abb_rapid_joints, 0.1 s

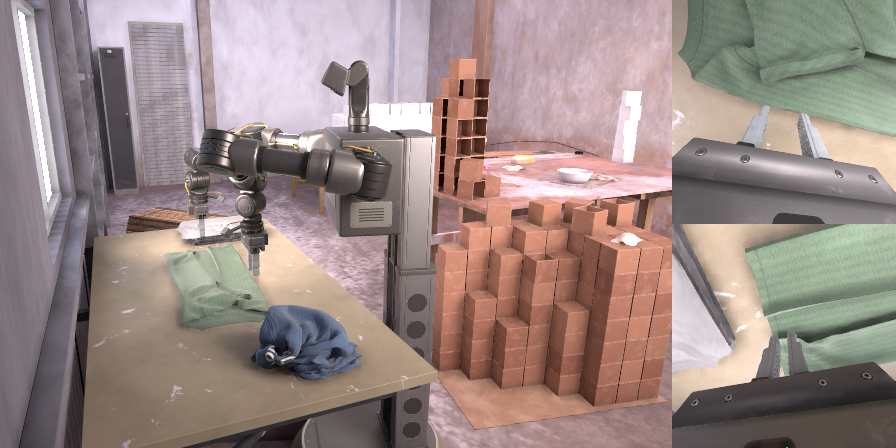R joints 95 45 -114 74 -72 9 104, 576 -448 885, 0 0 -100, -26 97 0, 12. L joints 101 -6 -113 113 -63 1 42, 373 -10 891, 0 0 -100, 26 -97 0, 40. Torso joints 736. Base. Camera 331 1533 1467, -13 -95 -27, -99 14 0
T_ROB_R: MoveAbsJ [95.4,45.1,-113.6,73.9,-72.0,9.0,104.4], vmax, fine, tool0;
T_ROB_R: g_MoveTo 11.6;
T_ROB_L: MoveAbsJ [101.0,-6.3,-113.3,113.3,-63.1,0.7,42.4], vmax, fine, tool0;
T_ROB_L: g_MoveTo 40.4;
Set_torso [736.5];
Set_base [0.0,0.0,0.0];

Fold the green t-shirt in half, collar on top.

T_ROB_R: MoveAbsJ [98.1,44.9,-115.4,75.3,-72.5,10.5,105.8], vmax, fine, tool0;
T_ROB_L: MoveAbsJ [102.7,-5.6,-112.1,114.1,-63.6,2.3,42.7], vmax, fine, tool0;
Set_torso [738.7];
